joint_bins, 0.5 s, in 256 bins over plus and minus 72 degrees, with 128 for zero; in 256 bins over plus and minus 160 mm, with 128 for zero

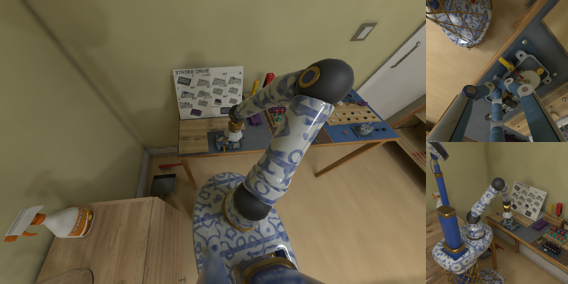R joints 54 35 49 131 -50 35 31, 395 -73 37, 1 -1 -100, 100 3 1, 0, tips 0 -5 147, 8 4 147, -6 4 147. Torso joints 527. Base. Head -14 57. Camera 7 134 727, 52 -13 -84, -25 -97 0

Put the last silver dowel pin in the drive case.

130 126 131 128 131 130 125 22 128 119 128 135 132 128 121 133 128 128 128 128 128 128 128
